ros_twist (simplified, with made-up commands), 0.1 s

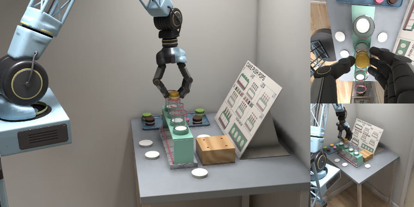R 631 175 221, 1 -10 -99, 96 -27 3, 36, tips 0 -30 175, 30 27 177, 0 29 178, -30 27 177. Base. Camera -34 -1367 761, 34 88 -33, 93 -37 -4

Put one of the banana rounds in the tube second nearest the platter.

twist: {linear: {x: 0.000, y: 0.000, z: 0.000}, angular: {x: 0.00, y: 0.00, z: 0.00}}
gripper: {position: 0.037}
thumb: {thumb_x: 0.000, thumb_y: 0.000, thumb_z: 0.000}
index: {index_x: 0.000, index_y: 0.015, index_z: -0.001}
middle: {middle_x: 0.000, middle_y: 0.000, middle_z: 0.000}
ring: {ring_x: 0.000, ring_y: 0.014, ring_z: 0.001}
cmd_vel: {linear: {x: 0.000, y: 0.000}, angular: {z: 0.00}}
